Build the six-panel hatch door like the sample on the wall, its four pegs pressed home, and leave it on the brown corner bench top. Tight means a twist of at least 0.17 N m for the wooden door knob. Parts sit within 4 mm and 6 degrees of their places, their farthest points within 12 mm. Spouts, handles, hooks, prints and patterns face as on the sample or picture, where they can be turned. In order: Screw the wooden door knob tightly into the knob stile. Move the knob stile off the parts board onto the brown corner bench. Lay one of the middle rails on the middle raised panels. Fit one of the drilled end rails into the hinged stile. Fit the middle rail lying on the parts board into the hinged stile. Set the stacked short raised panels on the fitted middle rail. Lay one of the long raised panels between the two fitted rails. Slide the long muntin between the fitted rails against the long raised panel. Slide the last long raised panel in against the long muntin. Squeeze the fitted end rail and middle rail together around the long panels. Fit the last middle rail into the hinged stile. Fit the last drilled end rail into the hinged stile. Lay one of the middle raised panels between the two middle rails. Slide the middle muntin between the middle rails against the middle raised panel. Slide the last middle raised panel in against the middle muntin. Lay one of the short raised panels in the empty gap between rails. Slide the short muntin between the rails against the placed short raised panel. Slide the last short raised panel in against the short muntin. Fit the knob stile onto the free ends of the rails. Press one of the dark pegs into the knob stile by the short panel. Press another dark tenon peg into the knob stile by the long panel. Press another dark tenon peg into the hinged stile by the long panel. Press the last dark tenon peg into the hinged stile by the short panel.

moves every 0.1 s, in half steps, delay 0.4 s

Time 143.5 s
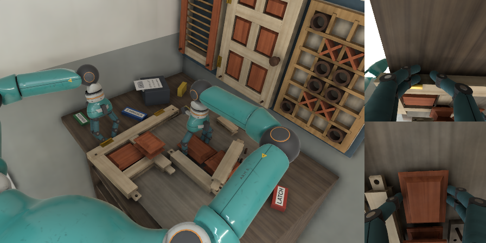C540 R521678427500600500573500568084t500447646i512549647m488548647e564615367 L441677434525594476568500573018t500518646i512483647m488483647e363623409

R480482453500444500500t500513500i500491500m500490500
R475494444500436500500 Lm500501500
R470498433498434501500
R465498426497434500500e511490482
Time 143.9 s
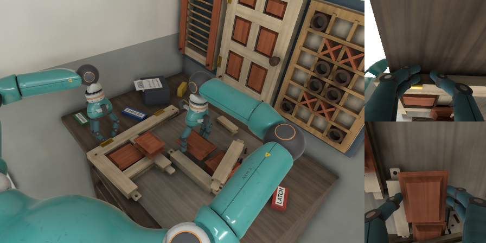C540 R518667422500600500568500573084t500447646i512548647m488548647e565609363 L441677434525594476568500573018t500518646i512483647m488483647e363623409

R465500424497436500500
R465498424498436501500
R468500424498436501500t500512500
R468500427500436500500
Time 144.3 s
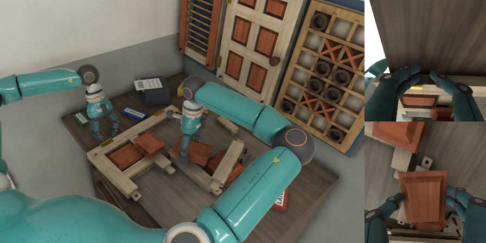C540 R513664409500600501528499596084t500447646i512549647m488548647e568608359 L441677434525594476568500573018t500518646i512483647m488483646e363623409

R467500430498436501500 Lm500499500
R473504440497436500500e498496501
R480512453497440500500e495496504
R479532456498458501500e494506509
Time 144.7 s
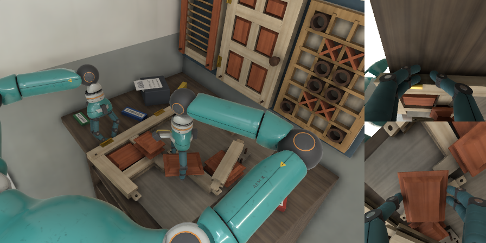C540 R505664392500600501478500598084t500447646i512549647m488548647e570607356 L441677434525594476568500573018t500518646i512483647m488483646e363623409

R478552454500478500500
R486554471500490500500
R494546489
R500528497
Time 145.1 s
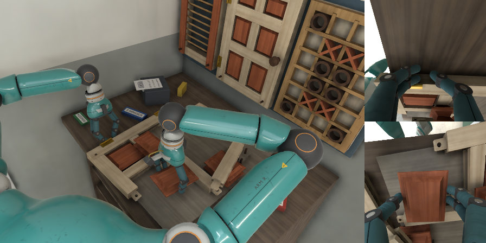C540 R499666379500600500435500576084t500447646i512549647m488548647e570606356 L441677434525594476568500573018t500518646i512483647m488483646e363623409

R500512500
hold
hold
Lm500501500
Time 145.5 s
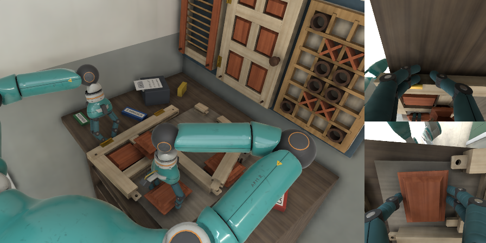C540 R496677372500600500427500568084t500447646i512549647m488548647e569611360 L441677434525594476568500573018t500518646i512483647m488483646e363623409

Rt500512500i500493500m500492500
hold
Rt500511500
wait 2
R495502504500502500500
R492500506500504500500
R495500506t500511500i500494500m500493500
Lm500500501
hold
